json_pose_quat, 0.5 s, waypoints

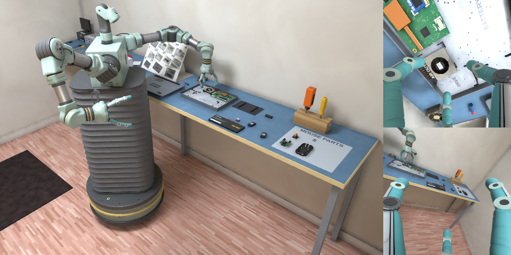R 177 -487 1099, 88 47 -8, 47 -88 -4, 142, tips 0 -82 147, 71 41 147, -71 41 147. L 600 214 888, 0 0 -100, -70 -71 0, 84, tips 0 48 146, 48 -25 146, -42 -24 146. Base. Camera 440 -1760 1788, 2 85 -53, 100 -3 -1
{"right": {"position": [0.177, -0.487, 1.099], "rotation": [0.177, -0.717, -0.163, -0.654], "gripper": 0.142, "thumb": [0.000, -0.082, 0.147], "index": [0.071, 0.041, 0.147], "middle": [-0.071, 0.041, 0.147]}, "left": {"position": [0.600, 0.214, 0.888], "rotation": [0.001, 0.926, -0.378, 0.003], "gripper": 0.084, "thumb": [0.000, 0.048, 0.146], "index": [0.048, -0.025, 0.146], "middle": [-0.042, -0.024, 0.146]}, "base": [0.000, 0.000, 0.000]}

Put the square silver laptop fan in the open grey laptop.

{"left": {"position": [0.609, 0.220, 0.888], "rotation": [-0.023, 0.926, -0.376, 0.009], "gripper": 0.080, "thumb": [0.000, 0.048, 0.147], "index": [0.041, -0.024, 0.146]}}
